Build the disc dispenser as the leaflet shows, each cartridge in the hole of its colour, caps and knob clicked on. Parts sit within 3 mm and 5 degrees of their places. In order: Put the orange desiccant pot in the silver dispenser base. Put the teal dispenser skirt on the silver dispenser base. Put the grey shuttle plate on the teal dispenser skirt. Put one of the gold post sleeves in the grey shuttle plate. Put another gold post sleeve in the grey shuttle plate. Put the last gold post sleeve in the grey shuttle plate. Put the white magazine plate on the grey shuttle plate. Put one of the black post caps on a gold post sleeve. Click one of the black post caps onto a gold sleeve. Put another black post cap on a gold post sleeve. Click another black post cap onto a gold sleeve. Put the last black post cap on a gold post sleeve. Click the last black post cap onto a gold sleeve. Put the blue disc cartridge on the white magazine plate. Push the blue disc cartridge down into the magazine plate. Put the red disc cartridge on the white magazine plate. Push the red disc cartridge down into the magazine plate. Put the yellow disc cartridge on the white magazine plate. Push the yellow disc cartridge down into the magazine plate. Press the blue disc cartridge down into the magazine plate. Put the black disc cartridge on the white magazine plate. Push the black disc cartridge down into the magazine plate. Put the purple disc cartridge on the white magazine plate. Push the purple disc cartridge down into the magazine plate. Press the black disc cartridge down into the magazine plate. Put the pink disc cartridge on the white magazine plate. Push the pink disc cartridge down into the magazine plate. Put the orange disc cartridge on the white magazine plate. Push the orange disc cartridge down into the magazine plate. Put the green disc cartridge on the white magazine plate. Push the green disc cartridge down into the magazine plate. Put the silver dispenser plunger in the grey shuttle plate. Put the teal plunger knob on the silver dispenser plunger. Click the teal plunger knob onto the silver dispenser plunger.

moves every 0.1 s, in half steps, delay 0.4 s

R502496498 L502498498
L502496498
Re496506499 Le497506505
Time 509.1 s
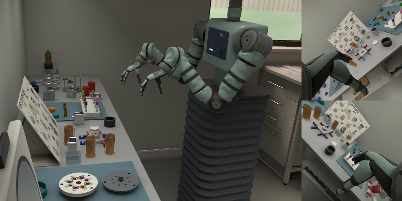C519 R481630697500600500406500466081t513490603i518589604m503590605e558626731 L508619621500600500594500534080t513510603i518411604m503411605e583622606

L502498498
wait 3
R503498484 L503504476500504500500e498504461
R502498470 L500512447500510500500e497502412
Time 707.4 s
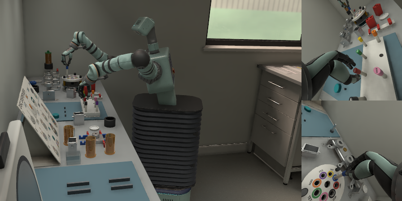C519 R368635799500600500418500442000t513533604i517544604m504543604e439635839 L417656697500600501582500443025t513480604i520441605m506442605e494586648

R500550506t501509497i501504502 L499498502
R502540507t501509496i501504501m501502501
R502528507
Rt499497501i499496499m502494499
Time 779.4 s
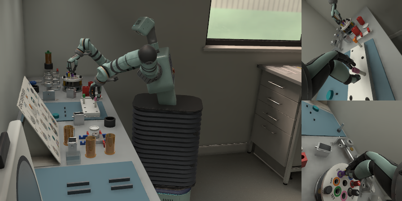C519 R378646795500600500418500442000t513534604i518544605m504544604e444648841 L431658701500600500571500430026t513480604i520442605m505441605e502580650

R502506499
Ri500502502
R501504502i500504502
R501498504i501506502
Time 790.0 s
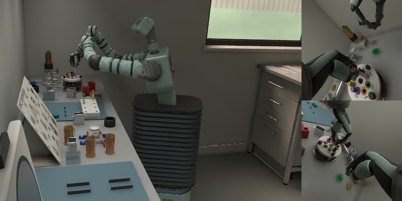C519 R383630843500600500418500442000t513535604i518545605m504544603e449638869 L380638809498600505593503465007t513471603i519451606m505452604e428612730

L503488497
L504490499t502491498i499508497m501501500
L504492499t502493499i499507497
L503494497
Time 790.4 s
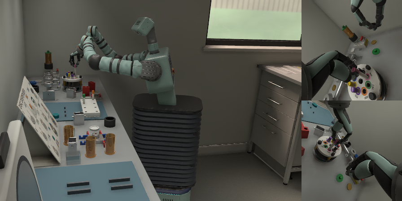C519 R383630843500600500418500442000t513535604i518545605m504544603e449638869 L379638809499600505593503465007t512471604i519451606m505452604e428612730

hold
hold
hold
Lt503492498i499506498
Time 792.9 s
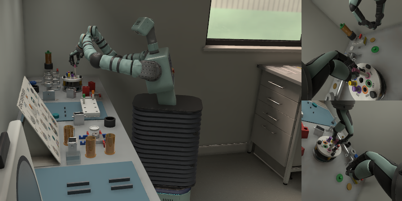C519 R383630843500600500418500442000t513535604i518545605m504544603e449638869 L379637809503600499593497465008t513472605i521452606m506451605e429610734

hold
Lt500496499i499503499
Lt500499500i500499500m500500501
Lt500501500m500499500
Lt500502500i500498500m500498500
Lt500502500i500498500m500497500
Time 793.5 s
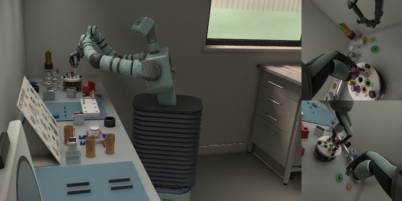C519 R383630843500600500418500442000t513535604i518545605m504544603e449638869 L379639809503600499593497465008t513472605i521452606m506451605e429611734

Lt500503500i500497500m500497500
Lt500507500i500491500m500492500
R504496495 L503492497t500505500
R502494480 L503476497i499495499
R500494458 L505456491500502500500
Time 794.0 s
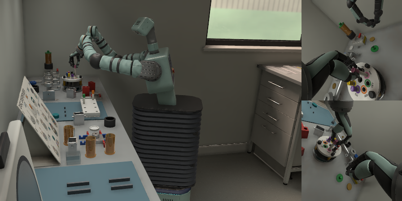C519 R382630843500600500418500442000t513535604i518545605m504544603e449638869 L379639809503600499593497465012t513475605i521449606m506449605e429611734

R500494437 L520448468500506500500
R498492422e480498456 L535450444502508501500
R497492412e478498448 L544472421502512501500
R496494409e479496446 L552496409500514500500
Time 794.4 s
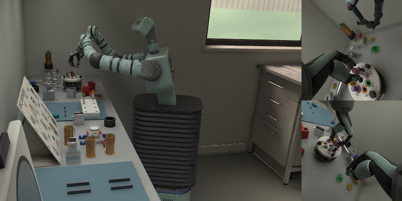C519 R382629841500600500418500442000t513535604i518545605m504544603e448638868 L379637809503600499594497465025t513480605i520442606m506442605e429610734

R496496413e480496448 L554510408500514500500
R497500424e483498451 L554516408498514499500
R500510450 L556518408499514498500
R503518476 L556518410501514498500
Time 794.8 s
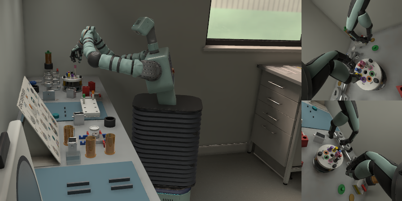C519 R381629825500600500418500442000t513535604i518545605m504544603e445637860 L385628798502600500591498459026t513480605i520441605m506442605e428607720

R504512493 L556518410500514500500
L556518410498516499500
R502498501 L554520410499516498500
R502498501 L554520410499514498500
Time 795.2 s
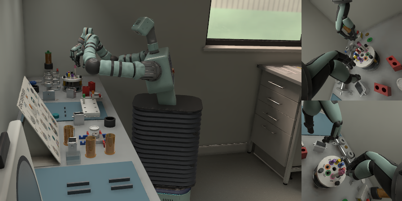C519 R380630810500600500418500442000t513535604i518545605m504544603e442637851 L397632778501600500586499449026t513480605i520441605m506442605e430612697

L556520410500514500500
L555524412500514500500e586516413
L549534419499514498500e590516422
L541546433499512498500
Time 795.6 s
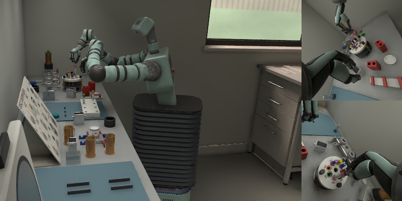C519 R380632808500600500418500442000t513535604i518545605m504544603e442639851 L408636758500600500580500440026t513480605i520441605m506442605e440616674

L526548460
L510542486
L502524499
hold
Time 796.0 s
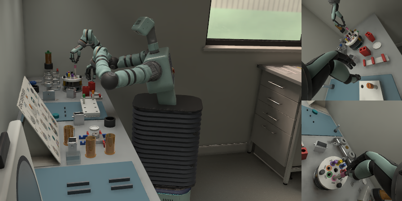C519 R380632808500600500418500442000t513535604i518545605m504544603e442639851 L419643738499600500573501432026t513480605i520441605m506442605e459618654

L504498501
hold
hold
hold
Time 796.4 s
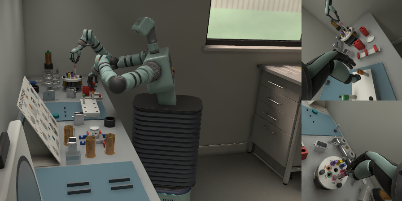C519 R380632808500600500418500442000t513535604i518545605m504544603e442639851 L422652733500600500571500430026t513480605i520441605m506442605e467621649

R503498505 L501498504
L500498506
hold
L502496501
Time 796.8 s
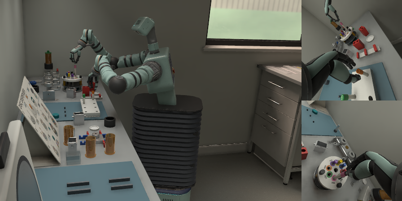C519 R380632808500600500418500442000t513535604i518545605m504544603e442639851 L423652733500600500571500430026t513480605i520441605m506442605e467621649

hold
hold
hold
hold
hold
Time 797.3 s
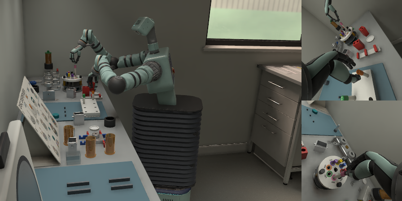C519 R380632809500600500418500442000t513535604i518545605m504544603e442639851 L422652733500600500571500430026t513480605i520441605m506442605e466621650

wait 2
R501506502 L502508501
R499518502 L502520501
R500524500 L501522502
R502526501 L501518502
R503530503i499498499 L504510501
R501538502i499496499m500500501
R499544504t501500501i499494498 L499498502
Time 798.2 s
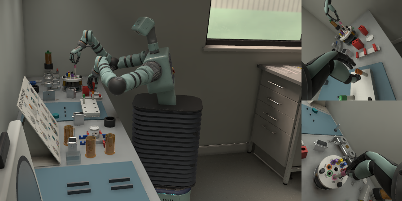C519 R380634809500600500418500442000t513535604i518545605m504544603e443641851 L422655733500600500571500430026t513480605i520441605m506442605e467623649

R499546502t502500501i499492497m500501502e513536491
R501544502i499492497m500502503
R501540502t503502500i500492496m499504503
R501528502
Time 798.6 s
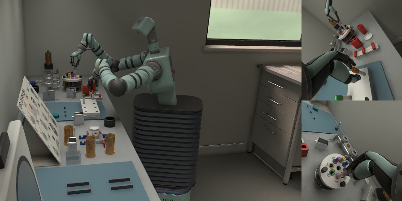C519 R380640809500600500418500442000t512535604i518545605m504543603e444645851 L423657733500600500571500430026t513480605i520441605m506442605e467624649

hold
Rt503504498i500504502m500505502
R501512502t504506497i499507503m501508502
R501504502t505508495i499508502m501510502
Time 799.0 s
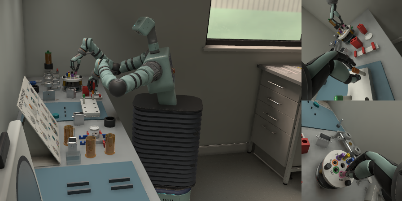C519 R380647809500600500418500442000t511532605i517542604m504541603e447650850 L422657733500600500571500430026t513480605i520441605m506442605e467625650

R499492502t506509495i499503501m501511504
R500482500t506510496i500499499m500510505
R502476499t502504500i500495498m499504504
R506478500t499497503m499495500
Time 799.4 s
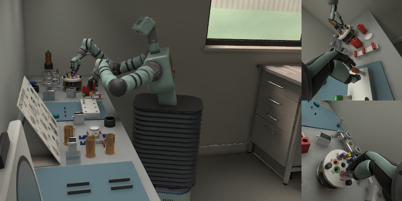C519 R380648809499600500418500442000t512533604i518544605m504542602e447651850 L423657733500600500571500430026t513480605i520441605m506442605e467625650

Rt498495503m499492498
R503496503t498496502i500496499m500493497
hold
Rm500498498
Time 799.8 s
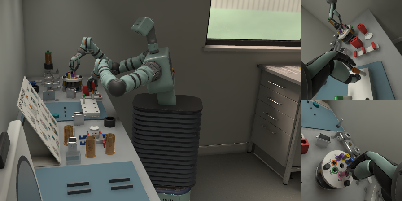C519 R379645809500600500418500442000t517540601i517548605m504553607e446648851 L422658733500600500571500430026t513480605i520441605m506442605e467624649

Rm500499499
R501502502
R501512504
R501516504
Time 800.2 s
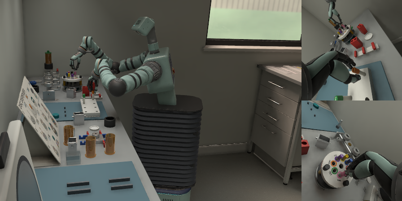C519 R380644809500600500418500442000t515534604i517545605m504545605e445648851 L422657733500600500571500430026t513480605i520441605m506442605e467624649

R501514502
R504508501
R504506499i501499500
R504506499i501498500
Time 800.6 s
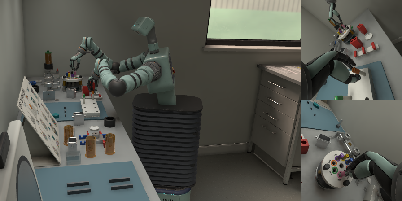C519 R380646809500600500419500442000t515534604i517545605m503544604e446649851 L422657733500600500571500430026t513480605i520441605m506442605e467624649

R505506497
Rt500502499i500498499
Ri500499499m500500501
R502500501t501503499i499500500
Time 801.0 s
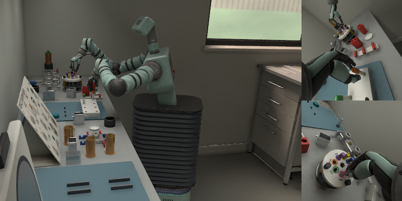C519 R380647809500600500418499442000t514534605i517544604m503544604e447650851 L422657733500600500571500430026t513480605i520441605m506442605e467624649

R502492501t501504498m500501502
R502484501t502505498m500502502
R502478501t501503499
R504480501t501500500i500499499m500500499
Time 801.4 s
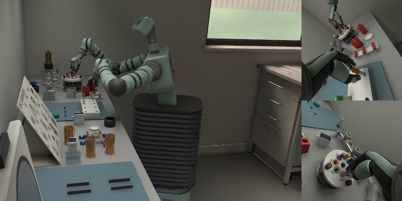C519 R380647809500600500418500442000t513534604i518543604m504543603e447650851 L422657733500600500571500430026t513480605i520441605m506442605e467624649

Rt501499501
hold
hold
Lt500495499i500502500m500502500
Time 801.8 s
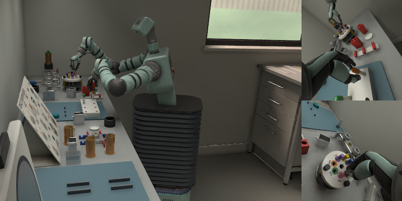C519 R380644809500600500418500442000t513536603i517545605m504545605e446648851 L422657733500600500571500430026t513480605i520441605m506442605e467624649

Lt500493499i500504500m500504500
Lm500504500
Lt500496500i500504500m500504500
Li500504500m500505500
Lt500498500i500504500
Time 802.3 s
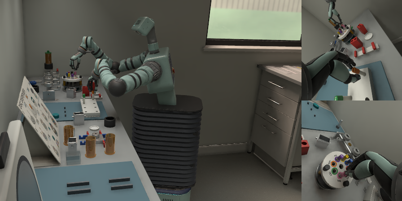C519 R380644809500600500418500442000t514534604i518545604m504544604e445648851 L422657733500600500571500430023t513478604i520442605m506442605e467624649

Lt500497500i500504500m500505500
Lt500496500i500504500
Lt500498500i500500499m500501500
Lt500494498i499502499m500502499
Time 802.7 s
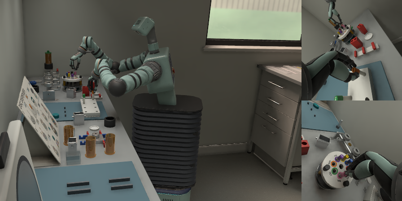C519 R380644809500600500418500442000t514534604i518545604m504544604e445648851 L422657733500600500571500430013t513473604i520447605m506448605e467624649

Lt501489496i499504499m499504498
Li499505499m499505497
R503494505 L504494501t501489496i499507498m499506497
R507486519e499498502 L504476501t501490497
R511476534 L502452501m500505498
